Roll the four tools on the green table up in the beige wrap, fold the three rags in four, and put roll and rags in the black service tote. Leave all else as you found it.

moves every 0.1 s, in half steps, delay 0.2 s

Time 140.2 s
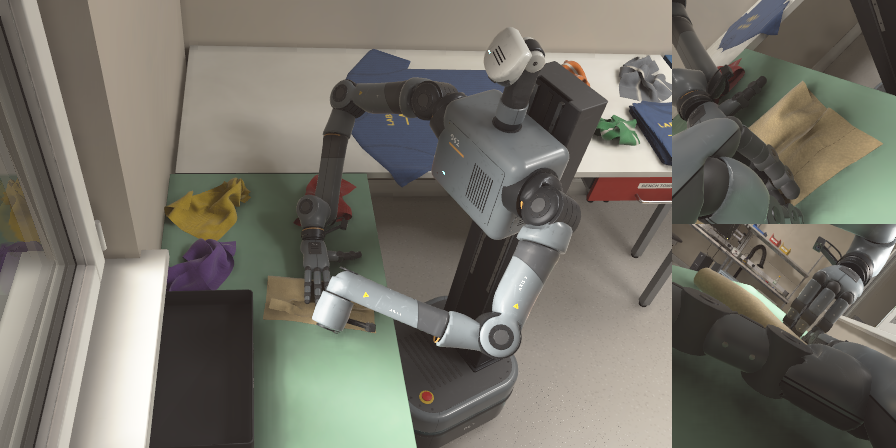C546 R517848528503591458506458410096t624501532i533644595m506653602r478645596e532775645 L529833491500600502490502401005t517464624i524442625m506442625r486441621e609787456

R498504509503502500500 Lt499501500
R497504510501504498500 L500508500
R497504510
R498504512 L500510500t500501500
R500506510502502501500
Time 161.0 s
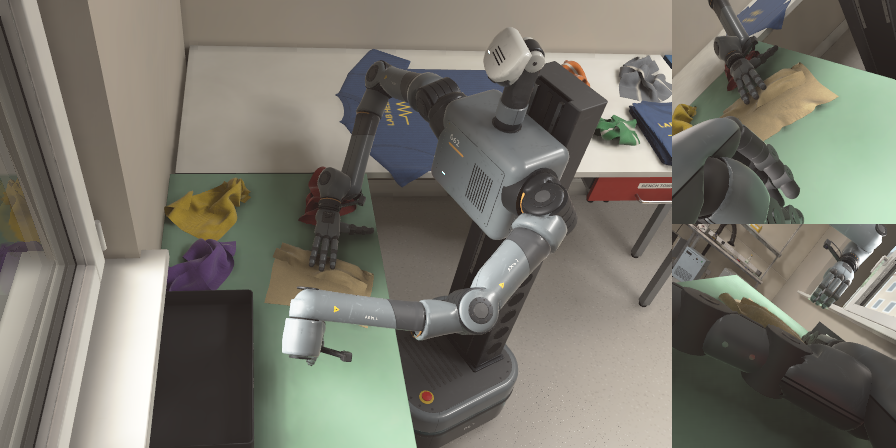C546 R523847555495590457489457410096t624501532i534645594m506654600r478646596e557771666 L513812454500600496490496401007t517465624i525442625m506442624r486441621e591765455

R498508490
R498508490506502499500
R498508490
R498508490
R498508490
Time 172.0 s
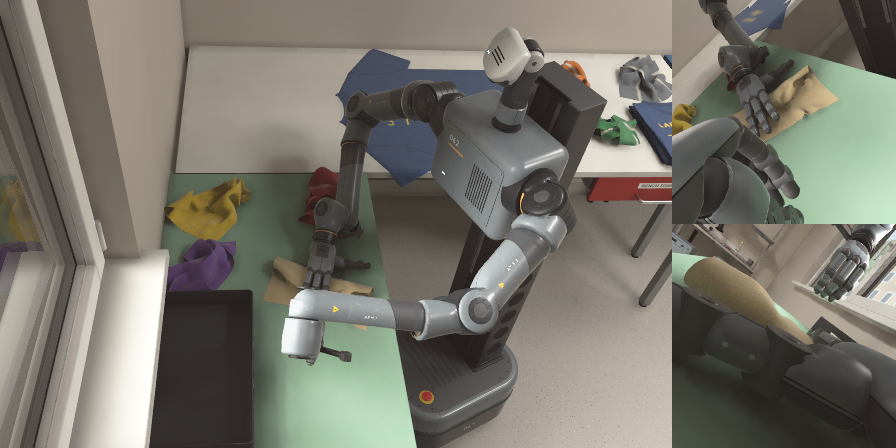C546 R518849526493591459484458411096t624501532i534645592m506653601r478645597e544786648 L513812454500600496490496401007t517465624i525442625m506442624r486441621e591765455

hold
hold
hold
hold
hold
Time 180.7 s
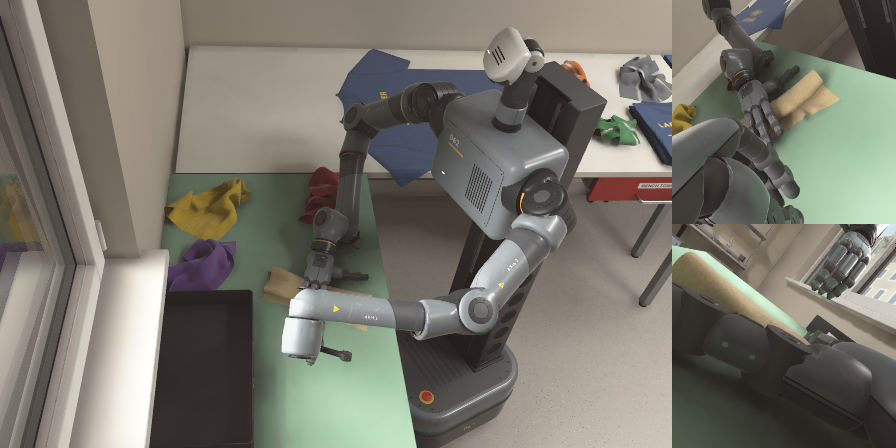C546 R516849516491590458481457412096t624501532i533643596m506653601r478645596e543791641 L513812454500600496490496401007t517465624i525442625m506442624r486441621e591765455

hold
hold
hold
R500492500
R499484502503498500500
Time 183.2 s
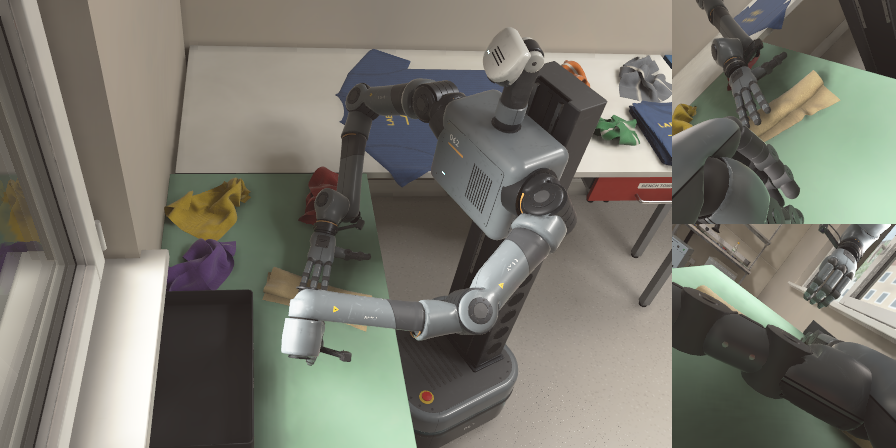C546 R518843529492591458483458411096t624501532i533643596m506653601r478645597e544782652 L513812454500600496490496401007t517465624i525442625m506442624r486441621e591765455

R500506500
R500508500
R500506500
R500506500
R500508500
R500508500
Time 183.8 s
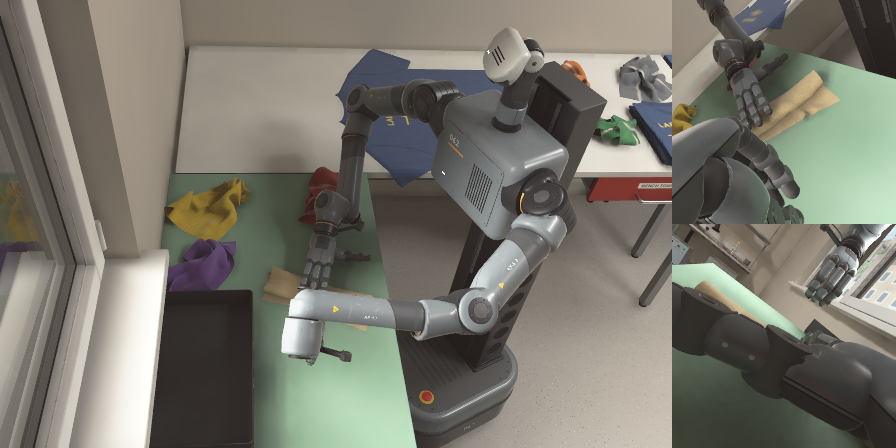C546 R518844529492591458483458411096t624501532i533643596m506653601r478645597e545782651 L513812454500600496490496401007t517465624i525442625m506442624r486441621e591765454

R500506500
R500506500
R500508500
R500510500
R500510503
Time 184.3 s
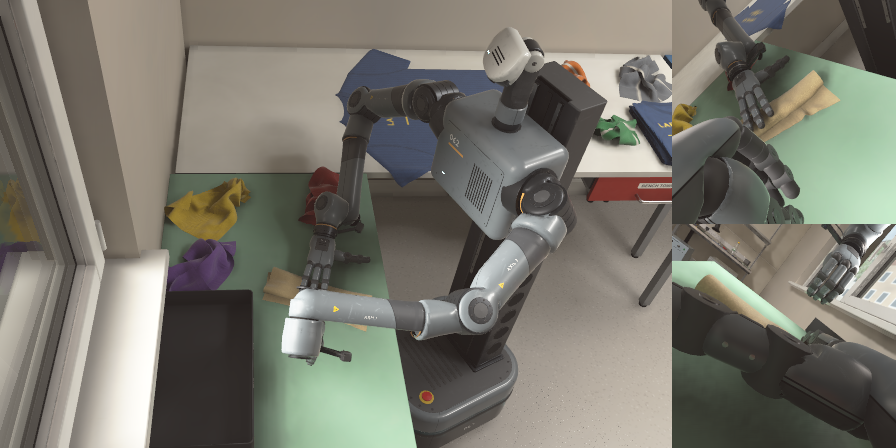C546 R518846529492590458483457411096t624501532i533644595m506653601r478645597e546784651 L513812454500600496490496401007t517465624i525442625m506442624r486441621e591765454

R502498501
hold
hold
hold
hold
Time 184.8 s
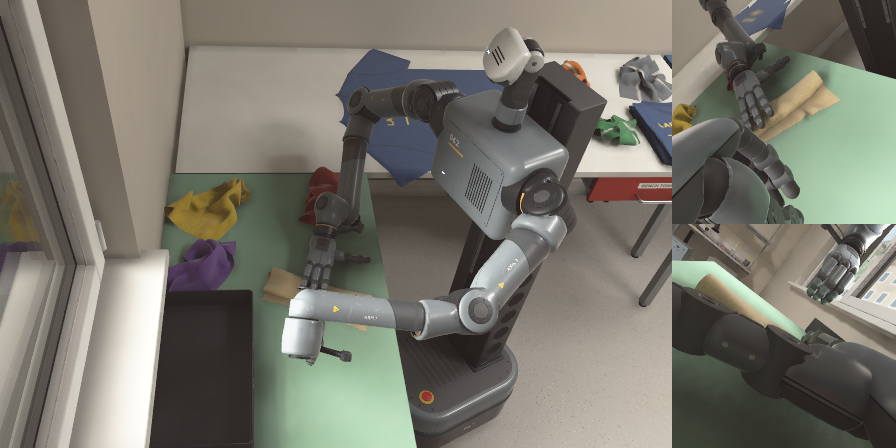C546 R518846529492590458483457411096t624501532i533644594m506653601r478645597e546784651 L513812454500600496490496401007t517465624i525442625m506442624r486441621e591765455

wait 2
R498502499
R499504494
R498504490
R497504487
R499504489
R499504489
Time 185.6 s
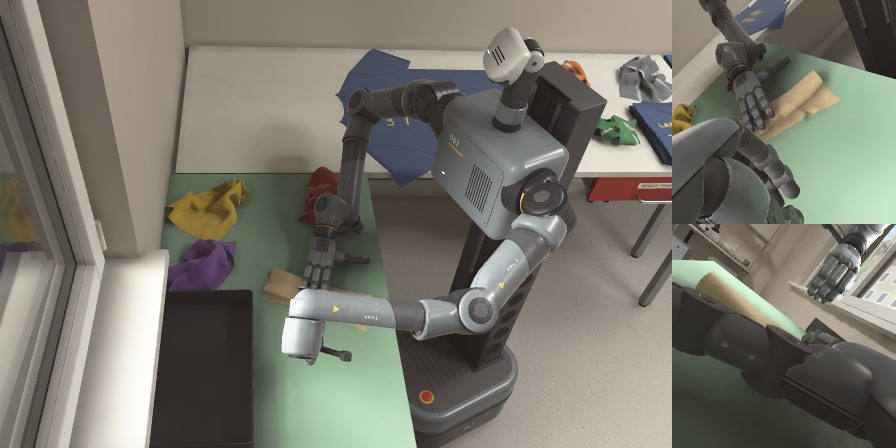C546 R518846528492590458483457411096t624501532i534644594m506653601r478645597e545785650 L513812454500600496490496401007t517465624i525442625m506442624r486441621e591765455

R499504489
R499504489
R499504489
R497502487
R499502489
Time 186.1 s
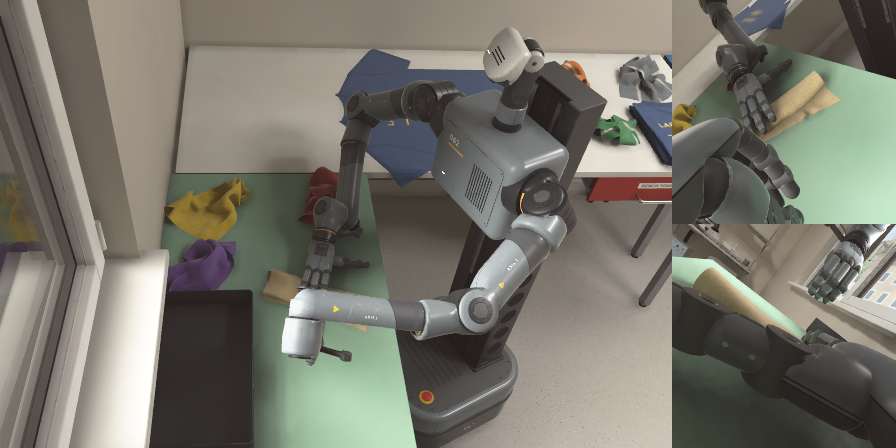C546 R517847525492590458483457411096t624501532i533644595m506653601r478645596e544786648 L513812454500600496490496401007t517465624i525442625m506442624r486441621e591765455

R499502489
R499502489
R497504487
R499504489
R499502489
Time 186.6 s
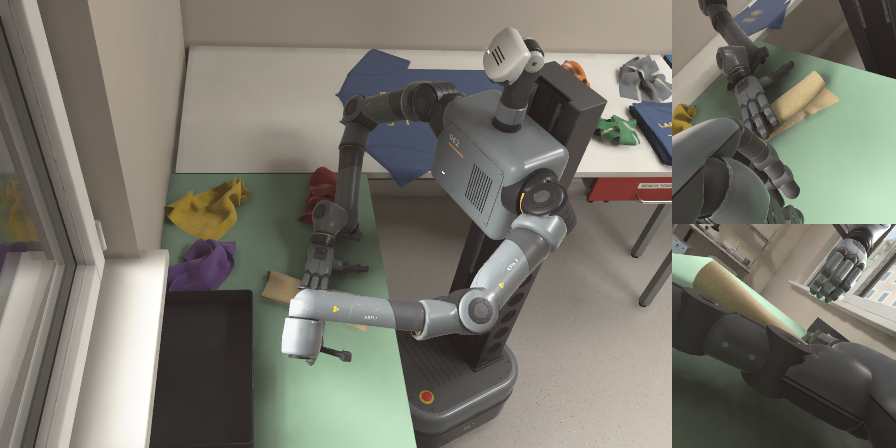C546 R517847521492590458483457411096t624501532i533643595m506653601r478645597e543787645 L513812454500600496490496401007t517465624i525442625m506442624r486441621e591765454

R499504489
R497504487
R497504487
R499504489503498500500
R499504489
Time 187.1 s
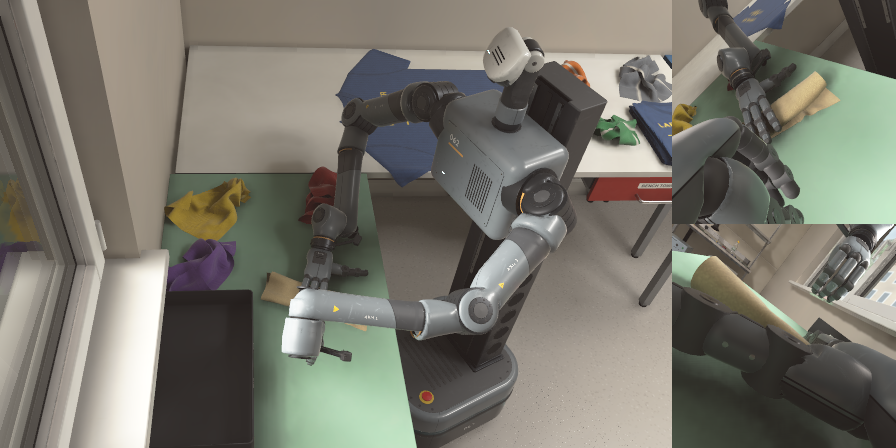C546 R516848519492590458483457411096t624501532i533643596m506653601r478645597e542789642 L513812454500600496490496401007t517465624i525442625m506442624r486441621e591765455

R499504489501500498500
R499504489
R497504487
R497504487
R498506490
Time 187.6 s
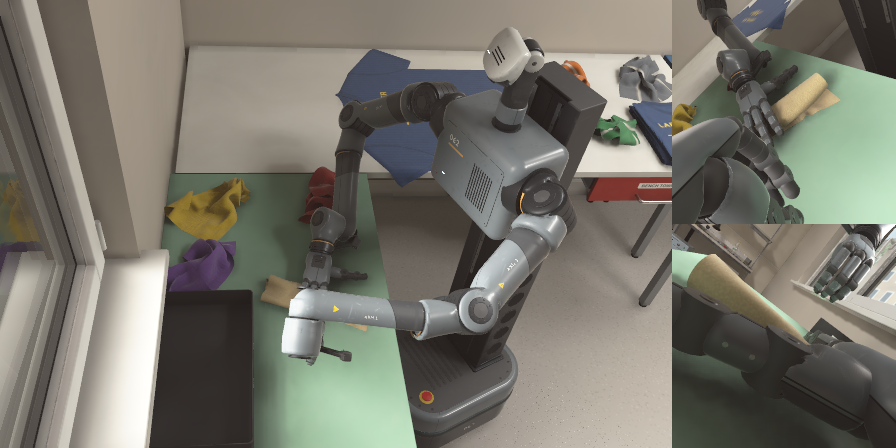C546 R516848515493591459484458411096t624501532i533643596m506653601r478645597e540789640 L513812454500600496490496401007t517465624i525442625m506442624r486441621e591765455

R498506490
R499504489
R499506489
R497504487
R499502489
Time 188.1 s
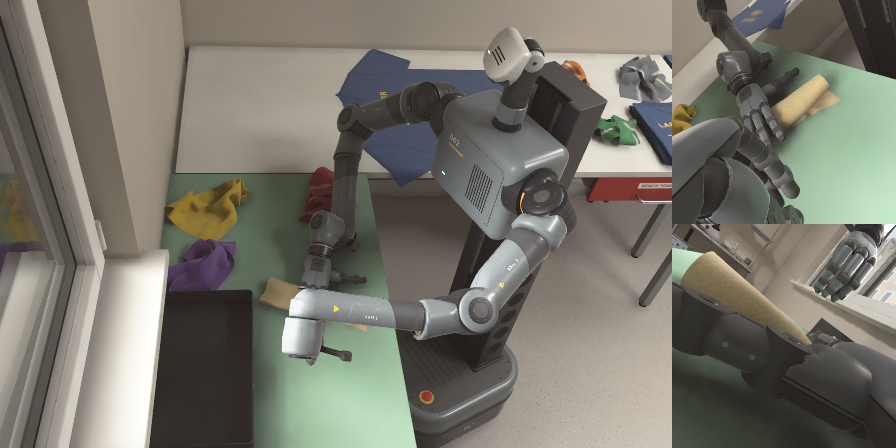C546 R515848512493591459484458411096t624501532i533643596m506653601r478645597e538790637 L513812454500600496490496401007t517465624i525442625m506442624r486441621e591765455

R499504489
R499504489500498500500
R499504489
R497504487
R497504487
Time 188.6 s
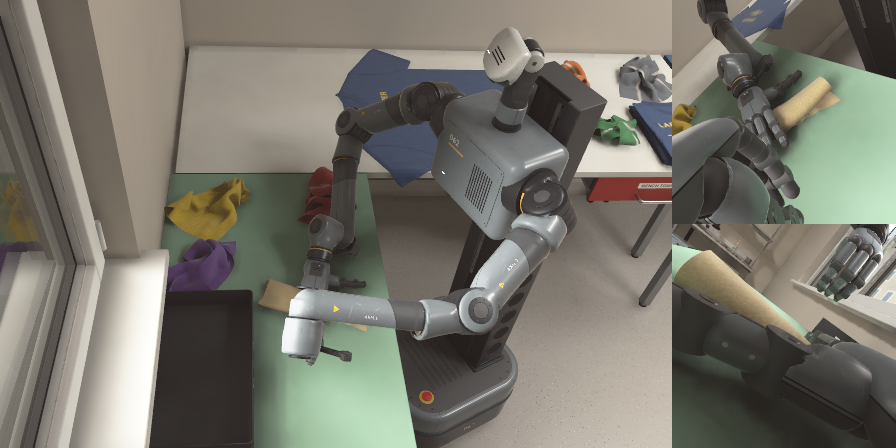C546 R515849509493591459484458411096t624501532i533643596m506653601r478645597e537790634 L513812454500600496490496401007t517465624i525442625m506442624r486441621e591765454

R499504492
hold
hold
hold
R498492499500498500500
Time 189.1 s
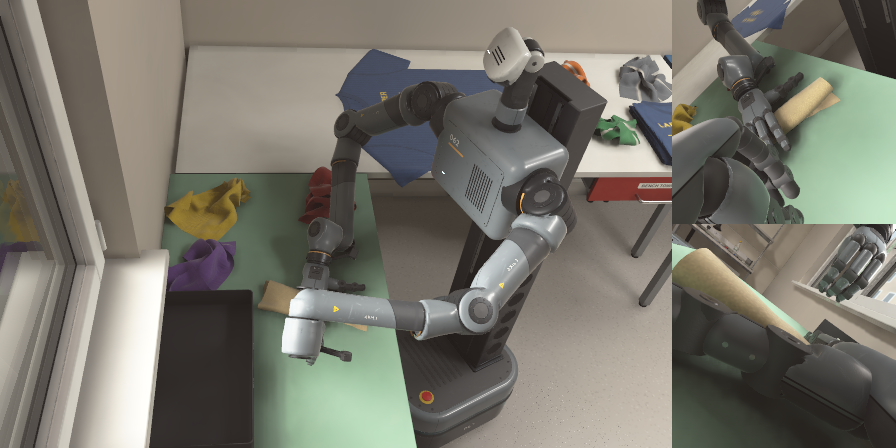C546 R514849507493591458484458411096t624501532i533643596m506653601r478645597e537791632 L513812454500600496490496401007t517465624i525442625m506442624r486441621e591765455

R497482500501496498500
R495470503501492498500
R495464509500492500500
R500466518
R503482518500498500500
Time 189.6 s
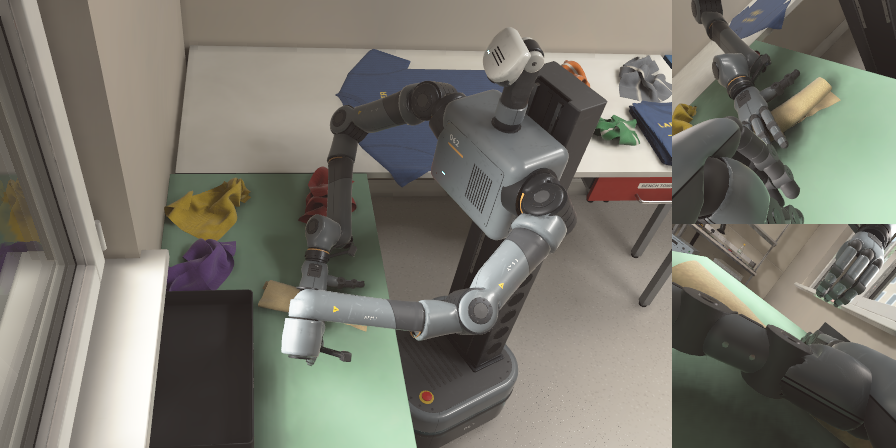C546 R514845507494591459487458410096t624501532i533643596m506653601r478645597e533786632 L513812454500600496490496401007t517465624i525442625m506442624r486441621e591765454

hold
hold
R502494507
R505488517
R506490528
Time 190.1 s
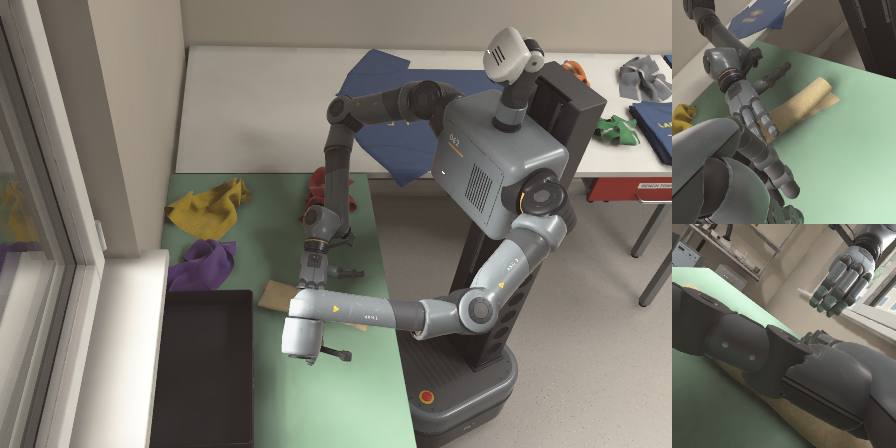C546 R514841510495591458489458410096t624501532i533643596m506653601r478645597e531782635 L513812454500600496490496401007t517465624i525442625m506442624r486441621e591765455

R508496535
R506504536
R506512531
R503518518
R501516506
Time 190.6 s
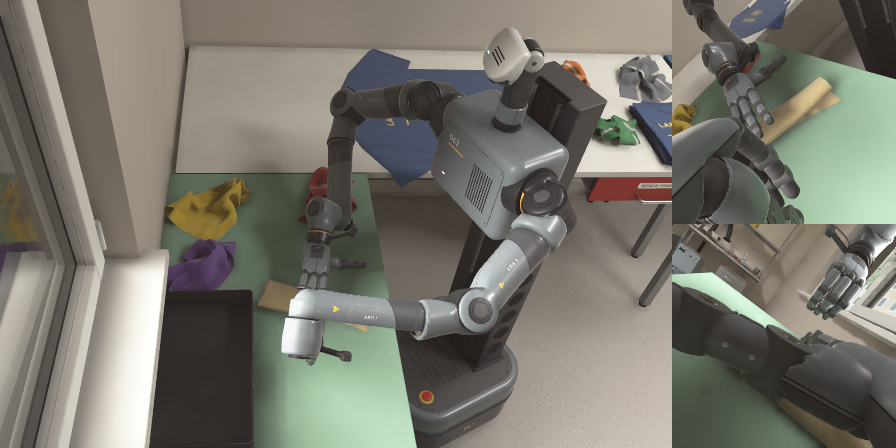C546 R515839517495591458489458410096t624501532i533643596m506653601r478645597e533779642 L513812454500600496490496401007t517465624i525442625m506442624r486441621e591765455

R502510501
R500504500
hold
hold
hold
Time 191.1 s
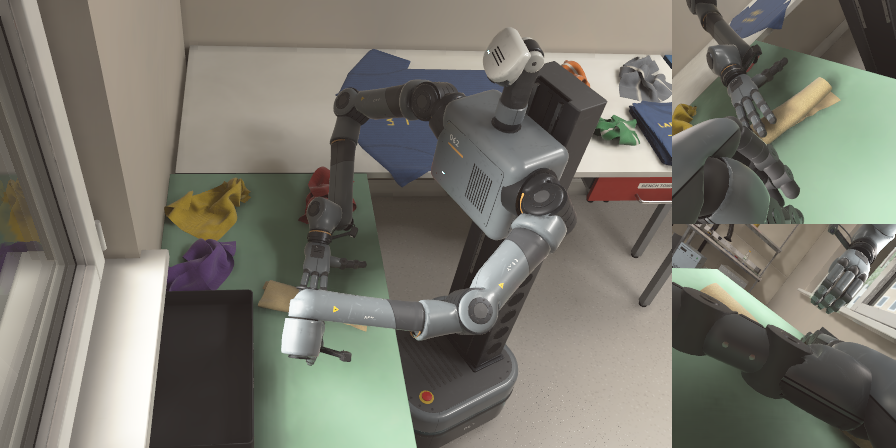C546 R516843519495591458489458410096t624501532i533643596m506653601r478645597e536781643 L513812454500600496490496401007t517465624i525442625m506442624r486441621e591765455

R500502500
R500506500
R500508500
R500506500
R500506500499500502500
R500508500
R502508501
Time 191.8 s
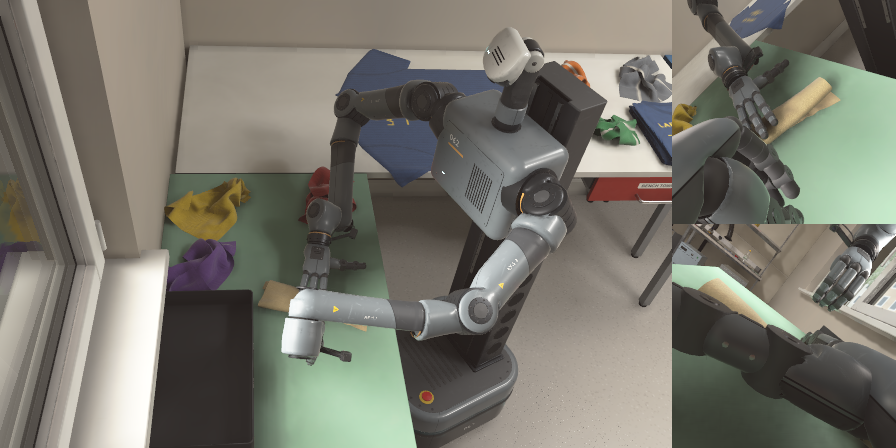C546 R516844519495591458489458410096t624501532i533643596m506653601r478645597e536781643 L513812454500600496490496401007t517465624i525442625m506442624r486441621e591765454

R500506500
R500508500
R500508500
R500508500
R500500500500500500500
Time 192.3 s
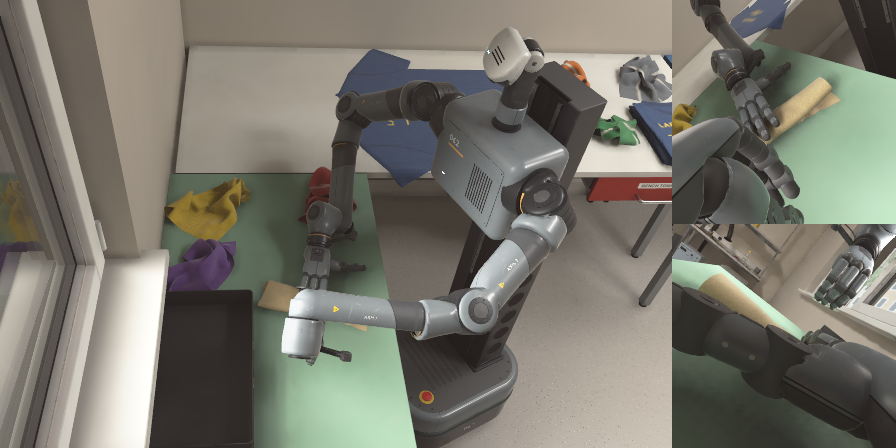C546 R516846519495590458490457410096t624501532i534644594m506653601r478645597e537783643 L513812454500600496490496401007t517465624i525442625m506442624r486441621e591765454

hold
hold
hold
hold
hold
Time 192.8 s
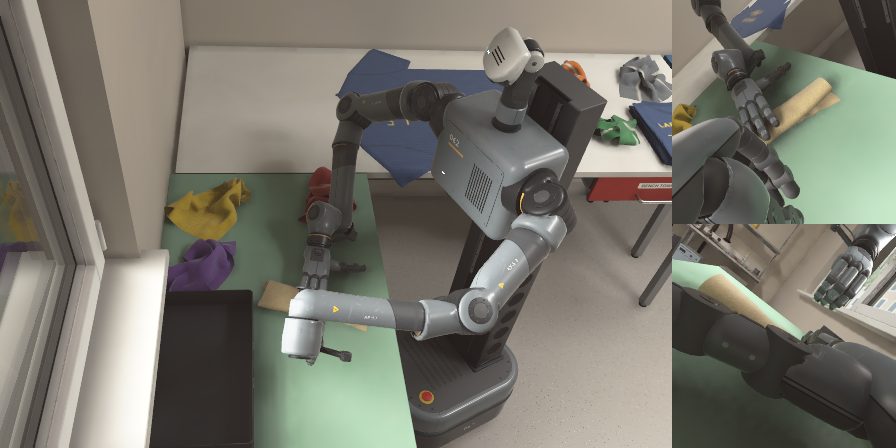C546 R516846519495590457490457410096t624501532i533644595m506653601r478645597e538784643 L513812454500600496490496401007t517465624i525442625m506442624r486441621e591765455

hold
R501502496
R499504492
R499504489
R500504487
R502504488
R502504488
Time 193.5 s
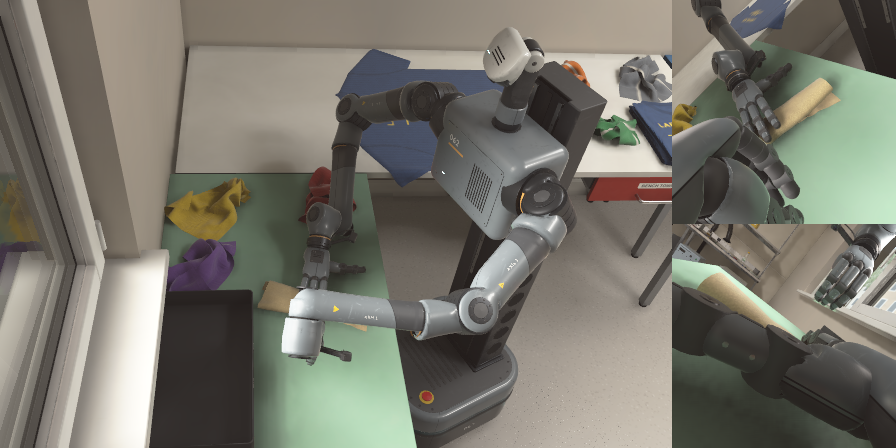C546 R516846518495590457489457410096t624501532i534644594m506653601r478645597e537784642 L513812454500600496490496401007t517465624i525442625m506442624r486441621e591765455

R502502488503498500500
R502502488
R499504489
R500504487
R500502490
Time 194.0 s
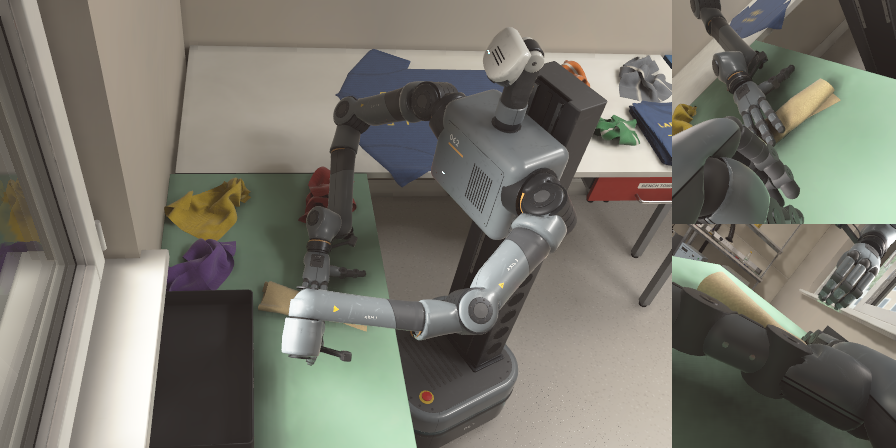C546 R516847515495591458490458410096t624501532i533643595m506653601r478645597e536785639 L513812454500600496490496401007t517465624i525442625m506442624r486441621e591765455

R500502490
R500504487
R500504487
R502504488
R500504490501498498500
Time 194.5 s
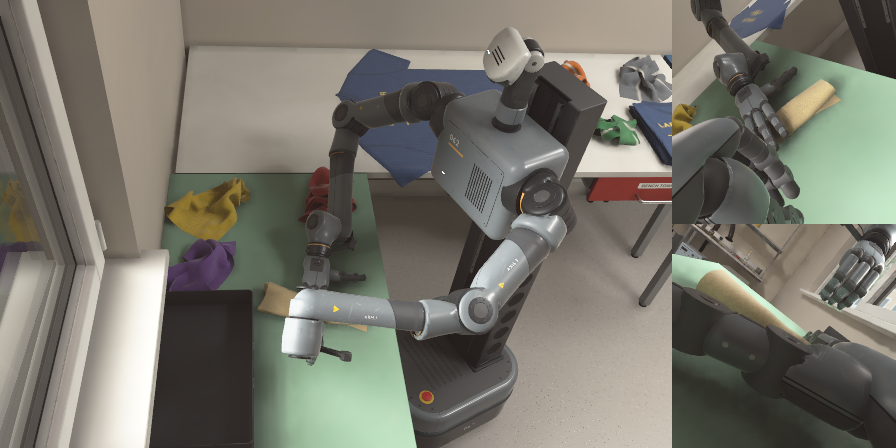C546 R516848512495591458490458410096t624501532i533643596m506653601r478645597e535786636 L513812454500600496490496401007t517465624i525442625m506442624r486441621e591765455

R500504490
R499504489
R502504488
R502504488
R502504488
